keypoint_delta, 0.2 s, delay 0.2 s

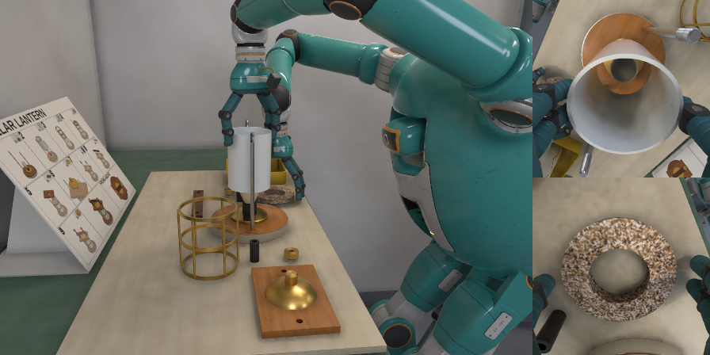R 28 365 1006, 1 100 0, 92 -1 -38, 120, tips 0 -69 145, 12 68 147, -12 68 147. L -30 185 837, 0 100 0, -80 1 -60, 84, tips 0 54 146, 12 -47 147, -12 -47 147. Base. Camera 403, 0 31 95, 100 -1 0

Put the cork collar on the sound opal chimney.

R500508500503499498495500501t500501500i500499500m500499500 L500552501511499508488499491t500480500i500517499m500515499 B500500500
